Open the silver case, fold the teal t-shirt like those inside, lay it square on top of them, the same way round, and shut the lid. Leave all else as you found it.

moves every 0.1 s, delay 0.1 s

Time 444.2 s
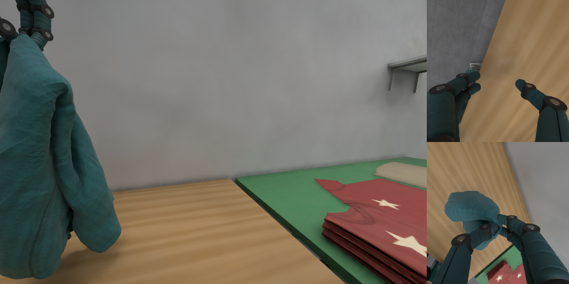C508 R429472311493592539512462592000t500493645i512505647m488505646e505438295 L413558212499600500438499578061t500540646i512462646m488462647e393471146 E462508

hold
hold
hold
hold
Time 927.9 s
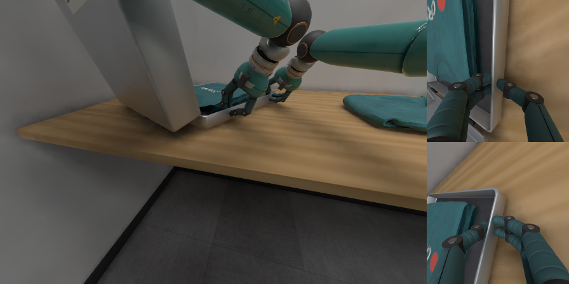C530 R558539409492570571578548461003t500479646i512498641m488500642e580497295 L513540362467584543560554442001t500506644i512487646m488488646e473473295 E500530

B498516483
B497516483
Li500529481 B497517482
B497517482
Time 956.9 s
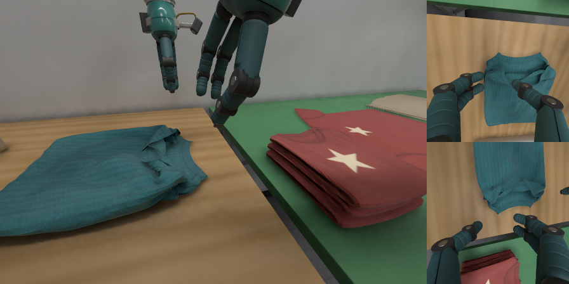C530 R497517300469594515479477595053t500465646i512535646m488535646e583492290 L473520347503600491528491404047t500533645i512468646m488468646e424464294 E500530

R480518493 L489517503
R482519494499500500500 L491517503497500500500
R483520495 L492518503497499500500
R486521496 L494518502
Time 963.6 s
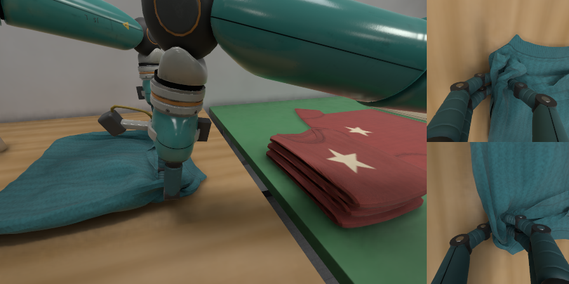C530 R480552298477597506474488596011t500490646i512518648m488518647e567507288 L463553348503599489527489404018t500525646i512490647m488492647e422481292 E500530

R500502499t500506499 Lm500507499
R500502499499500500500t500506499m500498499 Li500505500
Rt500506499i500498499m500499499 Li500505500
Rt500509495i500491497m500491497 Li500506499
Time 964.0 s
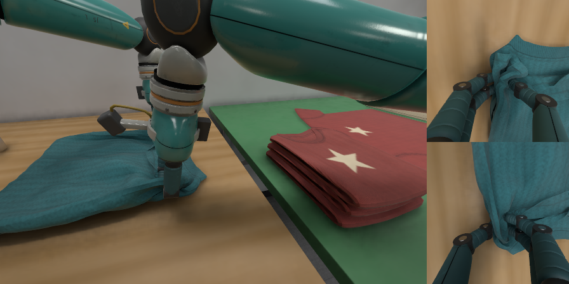C530 R480552297477597505474489596008t500494646i512520647m488519647e567507287 L463552348503599489527489404014t500526646i512493647m488496647e421480292 E500530

Rt500520488i500482493m500482494 L499501499t500495498i500504498
Rt500528480i500474489m500474489 Lt500482494i500512494m500512494
L500502499t500471488i500520489m500520489
Rt500524483 Lt500468485i500522487m500523486
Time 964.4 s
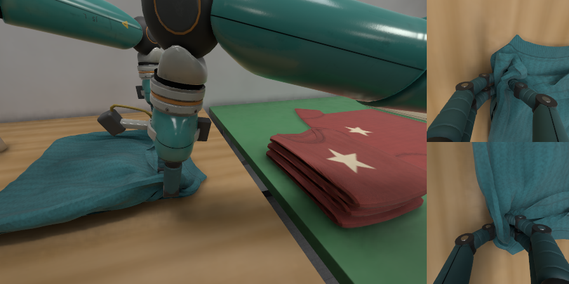C530 R480552298477597505474489596000t500499643i512517646m488517646e567507287 L463552348503599489527489404006t500522645i512498645m488499646e421480292 E500530

Lt500470485m500522486
L499503501
hold
hold
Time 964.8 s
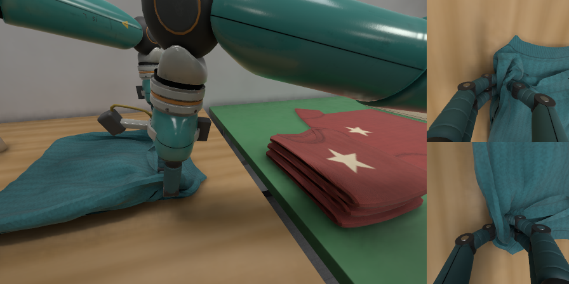C530 R480552298477597505474489596000t500499643i512517646m488517646e567507288 L463552348503599489527489404003t500521645i512501644m488501645e421480292 E500530

hold
R500497499 L499498501
R500493499 L498494500
R499491499 L498491500
R499490499 L499489500
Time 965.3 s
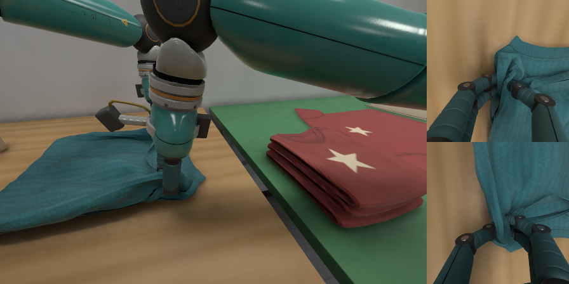C530 R480550297477597505474489596000t500500643i512517646m488516646e566506288 L463551348503599489527489405003t500521645i512501644m488501645e420479292 E500530

R498489499 L500488500
R499489499 L499489500
R499489499 L498490500
R499489500 L499490500
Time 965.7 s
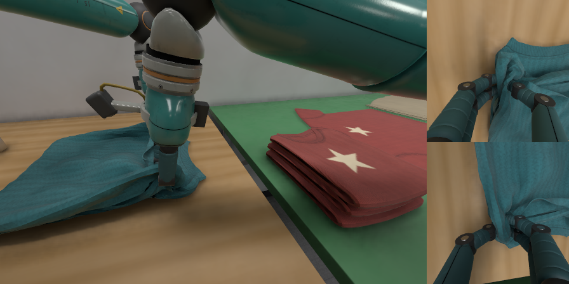C530 R480544297477597505474489596000t500500643i512517646m488516646e566504289 L462545347503599489527489404002t500521644i512501644m488501645e419476292 E500530

R498489500 L499490500
R499490499 L499490500
R499490499 L499489500
R499491500 L499490500
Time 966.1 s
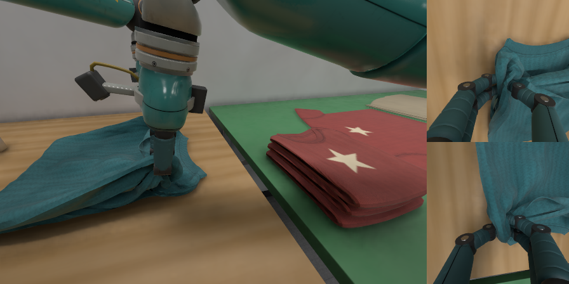C530 R479540297477597505474489596000t500500643i512517646m488516646e564502290 L462540347503599489527489404002t500521644i512501644m488501645e418474292 E500530

R499494500 L499494500
hold
hold
hold
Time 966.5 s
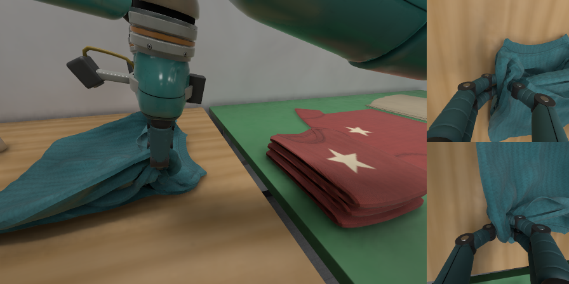C530 R479538297477597505474489596000t500500643i512517646m488516646e564501291 L462539347503599489527489404002t500521644i512501644m488501645e418473292 E500530

hold
R499496499 L499496500
R498491499 L498492499
R497489499 L497489499
R497490499 L497489499
R497490499 L497489500
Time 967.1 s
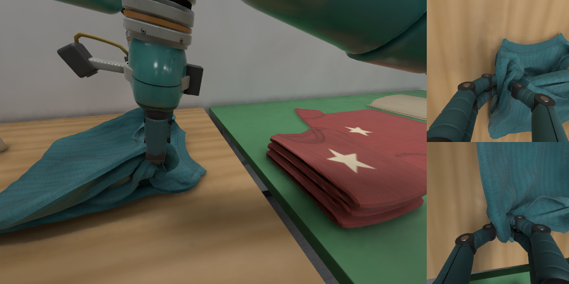C530 R478535297477597505474489596000t500500643i512517646m488516646e562499292 L461535347503599489527489404002t500521644i512501644m488501645e416471292 E500530

R497489499 L497490500
R497489499 L497490499
R497489499 L497489499
R497489499 L497489499
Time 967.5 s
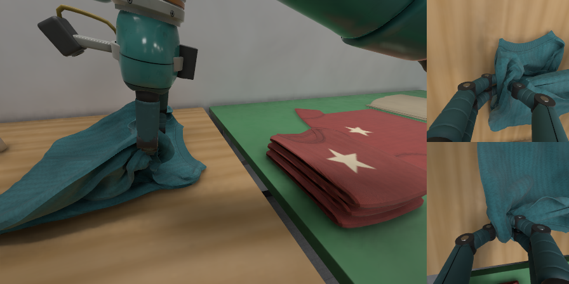C530 R477530296477597505474489596000t500500643i512517646m488516646e560496292 L459531347503599489527489404002t500521644i512501644m488501645e415469291 E500530

R497490499 L497489499
R497490499 L497489499
R497490499 L498490500
L499494500
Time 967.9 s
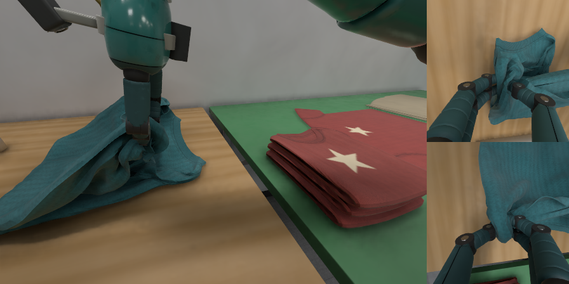C530 R475526296477597505474489596000t500500643i512516646m488516646e558494293 L458526346503599489527489404002t500521644i512501644m488501645e414466291 E500530

R500498499 L499498500
hold
R500500500
hold
hold
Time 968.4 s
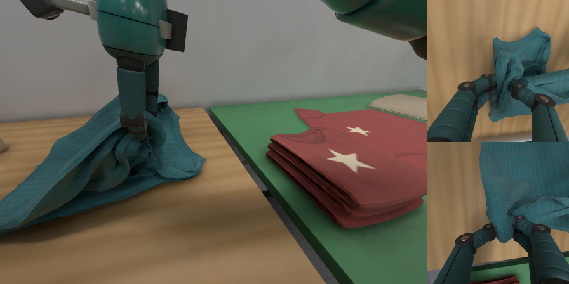C530 R475525296477597505474489596000t500500643i512516646m488516646e558494293 L458525346503599489527489404002t500521644i512501644m488501645e413466291 E500530

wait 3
R501502501 L501502500
R502504502 L502504501
R502506503 L502506501
R502506503 L502507501
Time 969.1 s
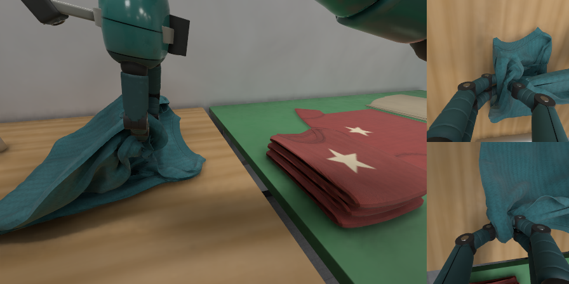C530 R476526297477597505474489596000t500500643i512516646m488516646e559495293 L459527346503599489527489404002t500520644i512501644m488501645e414467291 E500530

R502507503 L502508500
R503508503 L503508500
R503509503 L503508501
R503509503 L503509501
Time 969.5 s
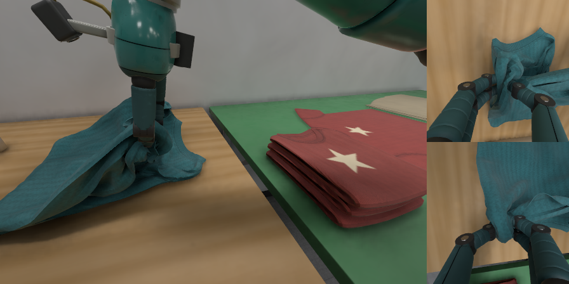C530 R477530298477597505474489596000t500500643i512516646m488516646e560496293 L460531347503599489527489404002t500520644i512501644m488501645e415469291 E500530

R503509504 L502509501
R503509504 L502510501
R503510503 L503510501
R503511503 L503511500
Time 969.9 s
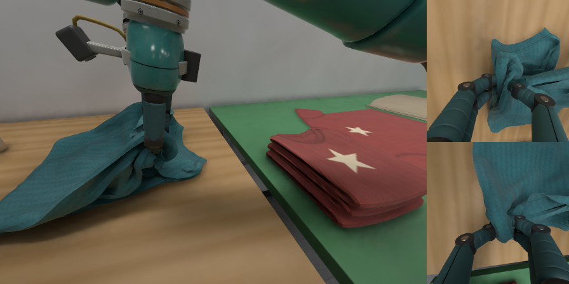C530 R478534299477597505474489596000t500500643i512516646m488516646e562498292 L461535347503599489527489404002t500520644i512501644m488501645e416471292 E500530

R503510503 L502511500
R502510503 L502511501
R503511503 L502510501
R503511503 L502511501
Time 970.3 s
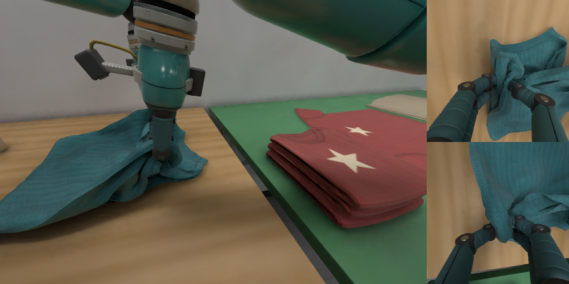C530 R479539301477597505474489596000t500500643i512516646m488516646e564501291 L462539347503599489527489404002t500520644i512501644m488501645e418473292 E500530

R503510503 L502511500
R502509503 L502511500
R502510502 L502510501
R502510502 L502510501
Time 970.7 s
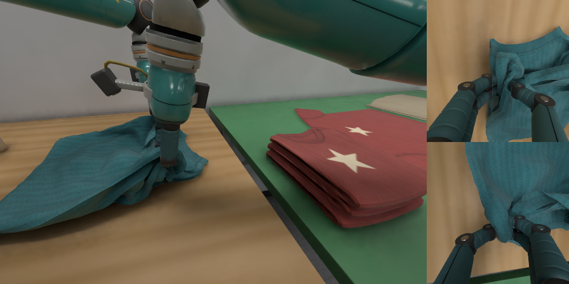C530 R480542302477597505474489596000t500500643i512516646m488516646e565503290 L462544348503599489527489404002t500520644i512501644m488501645e419476292 E500530

R503509502 L502509500
R502508502 L501509500
R502508501 L500508500
R501507501 L500508500
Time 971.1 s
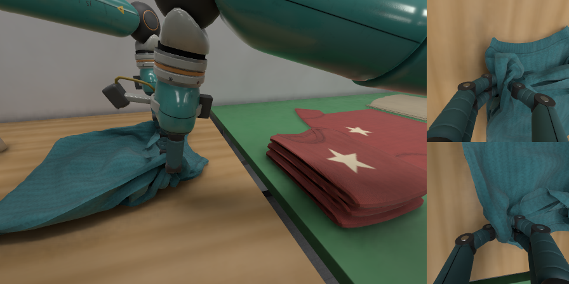C530 R481546303477597505474489596000t500500643i512516646m488516646e566504289 L463548348503599489527489404002t500520644i512501644m488501645e420478292 E500530

R501506501 L501507500
R501505501 L501506500
hold
R500501500
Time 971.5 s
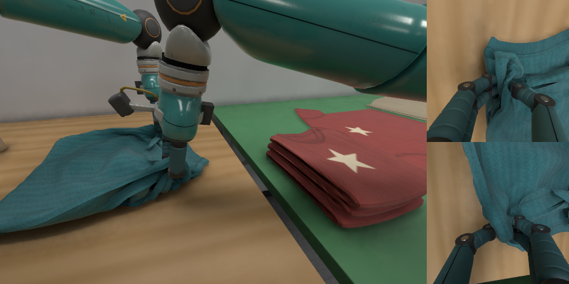C530 R481548303477597505474489596000t500500643i512516646m488516646e567505288 L463550348503599489527489404002t500520644i512501644m488501645e421479292 E500530

R500500500
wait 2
R500497502
R500495505
R500494507
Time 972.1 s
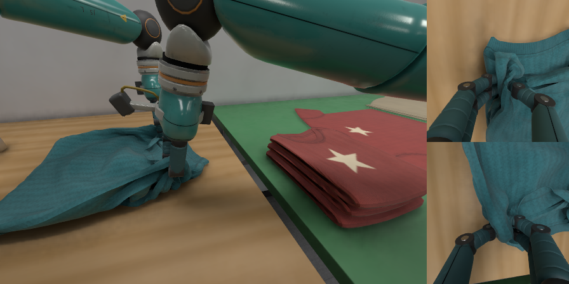C530 R481547304477597505474489596000t500500643i512516646m488516646e567505289 L463550348503599489527489404002t500520644i512501644m488501645e421479292 E500530

R501495508
R501497509
R502500509
R502501509
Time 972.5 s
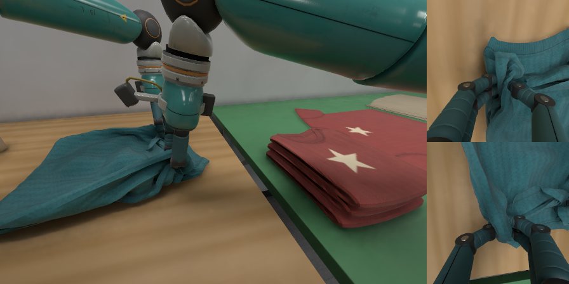C530 R482546308477597504474489596000t500500643i512516646m488516646e567503289 L463550348503599489527489404002t500520644i512501644m488501645e421479292 E500530

R502501508
R501501505
hold
hold
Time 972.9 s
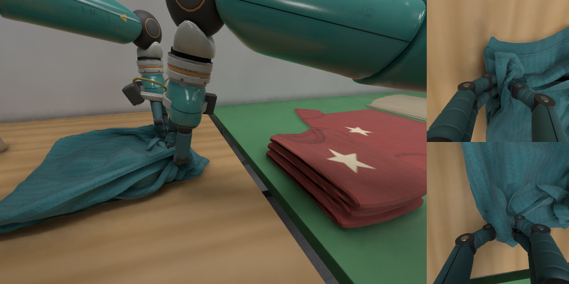C530 R482546310477597505474489596000t500500643i512516646m488516646e567503290 L463550348503599489527489404002t500520644i512501644m488501645e421479292 E500530

hold
R500500499t500523484m500478490
R501500498t500512491i500485494m500486494e503498501
R501500497500500501500t500487500i500503499m500503499e504498500
R501499498t500472503i500517501m500517501
R501500498501500501500t500465503i500521501m500521501
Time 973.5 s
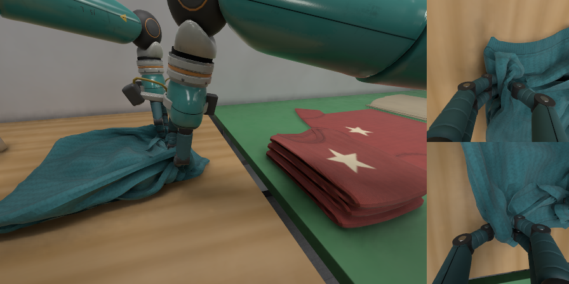C530 R482546309476597505474489596013t500489643i512519645m488519645e568503290 L463550348503599490527489404002t500520644i512501644m488501645e421479292 E500530

R501501497t500472502
R501500497500501501500t500487500i500508500m500508500
R501499498500501501500i500502500
R501500498501500501500
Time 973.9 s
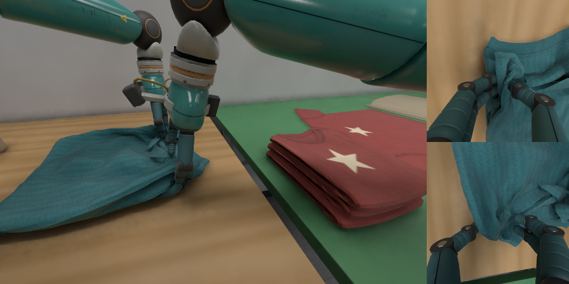C530 R483546308475597506475488596054t500463645i512535646m488535646e569503289 L463550348503599489527489404002t500520644i512501644m488501645e421479292 E500530

R501500498501500501500t500501500
R501500498500500501500
R501500498500500501500
R501500498500500501500
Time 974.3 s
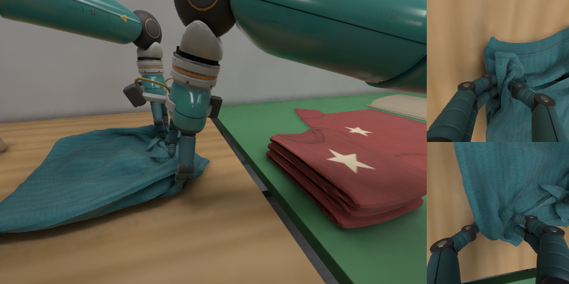C530 R483546307473596507475487596054t500464645i512535646m488535646e570504289 L463550348503599489527489404002t500520644i512501644m488501645e421479292 E500530

R501500498
R501499497501500501500
R501500497
R501500498500500501500
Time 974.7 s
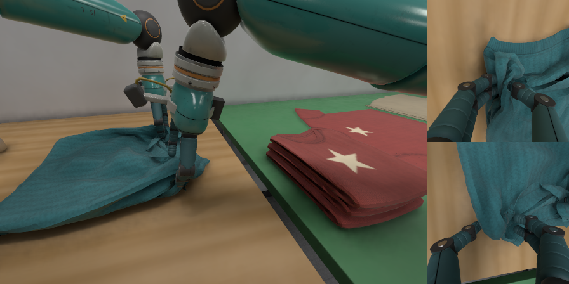C530 R484546306472596507475485596054t500464645i512535646m488535646e572505288 L463550348503599489527489404002t500520644i512501644m488501645e421479292 E500530

R501500498500500501500
hold
hold
hold
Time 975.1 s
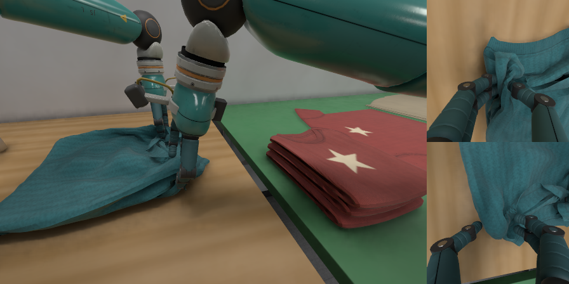C530 R484546305471596507475485596054t500464645i512535646m488535646e573505288 L463550348503599489527489404002t500520644i512501644m488501645e421479292 E500530

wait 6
R501502500
R502505500
R502507501500501500500
R502507501
R502508501
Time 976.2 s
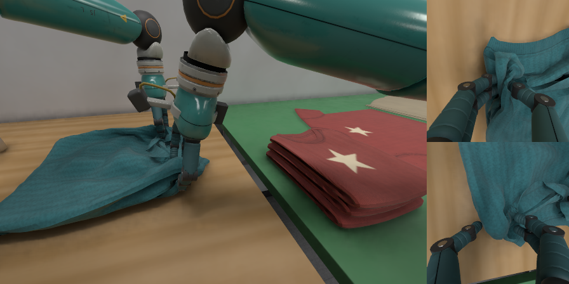C530 R485548306471596508476485596054t500464645i512535646m488535646e573506287 L463550348503599489527489404002t500520644i512501644m488501645e421479292 E500530

R503508501
R503507501
R502505501
R501503500
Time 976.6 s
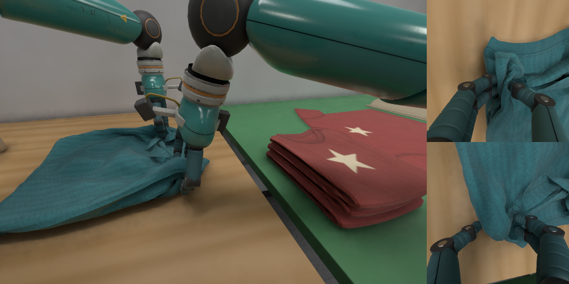C530 R486551306471596508476485596054t500464645i512535646m488535646e574508286 L463550348503599489527489404002t500520644i512501644m488501645e421479292 E500530

R500501500
hold
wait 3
R500501500
R500502500
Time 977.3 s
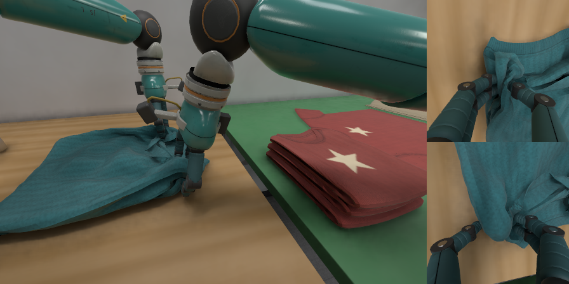C530 R486552306471596508476485596054t500464645i512535646m488535646e574508286 L463550348503599489527489404002t500520644i512501644m488501645e421479292 E500530

R500502500
R500502500
R500502500
R500502500
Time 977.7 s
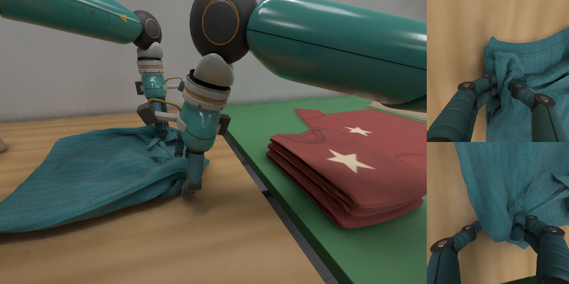C530 R486553306471596508476485596054t500464645i512535646m488535646e574508286 L463550348503599489527489404002t500520644i512501644m488501645e421479292 E500530

R500502500
R500503500
R500500500 L500500500
hold
hold
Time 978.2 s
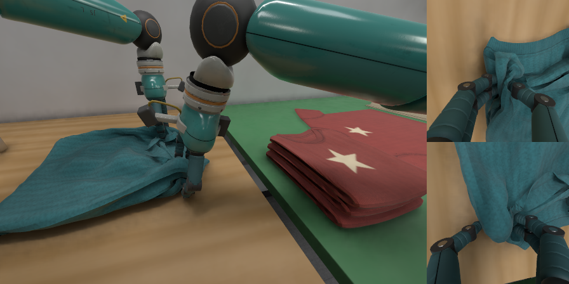C530 R486553306472596507476486596053t500464645i512535646m488535646e574508286 L463550348503599489527489404002t500520644i512501644m488501645e421479292 E500530

hold
Rt500499500
hold
Rt500501500i500498500m500499500
R500500501501500501500t500510500i500490500m500490500
Rt500512500i500488500m500488500
R500500501t500512500i500488500m500488500
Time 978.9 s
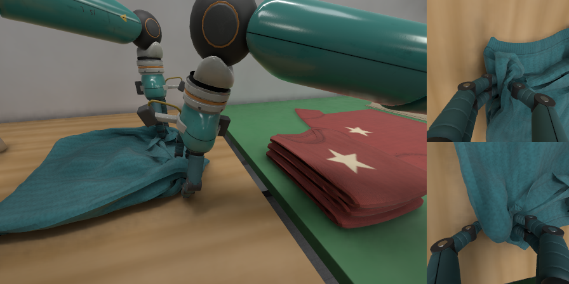C530 R486553306471595508476484596044t500469645i512530647m488530646e575508285 L463550348503599489527489404002t500520644i512501644m488501645e421479292 E500530

R500501502501500500500t500507498i500494499m500495499
R499502502t500519494i500485496m500486496
R499502501501501500500t500529487i500477492m500477492
R500502501502501501500t500526488i500478492m500478492
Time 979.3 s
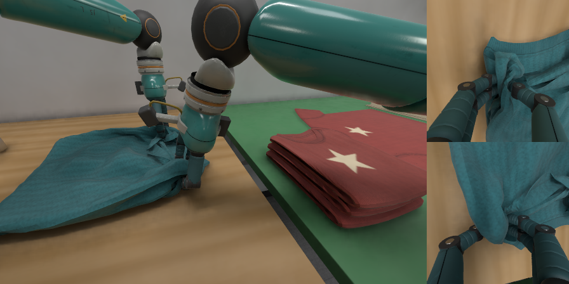C530 R485553307471595510477483596005t500491640i512513644m488513643e575509285 L463550348503599489527489404002t500520644i512501644m488501645e421479292 E500530

R500503502t500514494i500486495m500486496
Rt500507498i500491498m500492499
R499502501501500500500t500502501i500495499m500497500
R499503501t500499502i500497500m500499501
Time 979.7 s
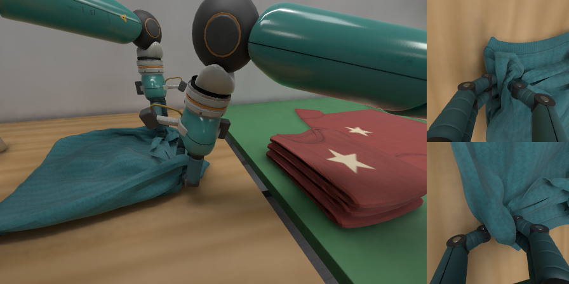C530 R485554307470595511478481596001t500493640i512511644m488510644e575509285 L463550348503599489527489404002t500520644i512501644m488501645e421479292 E500530

R500502502501500500500t500498502i500499500m500501501
R500502502501500500500t500497502i500500501m500502501
R500502502501500501500t500497502m500503502
R500502502501501501500t500497502i500501501
